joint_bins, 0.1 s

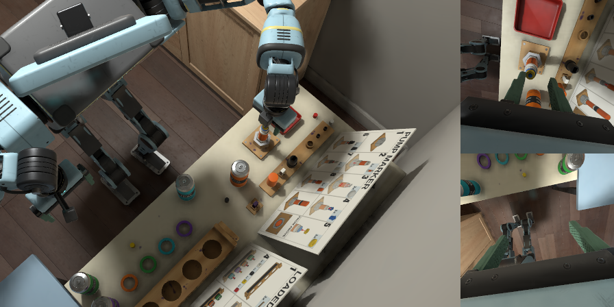R joints 24 131 36 124 139 -87 48, 332 -275 281, 0 0 -100, 0 -100 0, 110. L joints 144 43 -109 97 108 -87 139, 527 237 146, 0 0 -100, 100 -3 1, 41. Torso joints 384. Base. Camera 765 -255 1328, -21 28 -94, 74 67 3

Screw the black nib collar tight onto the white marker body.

128 128 128 128 128 128 128 255 127 122 125 115 130 129 122 95 128 128 128 128
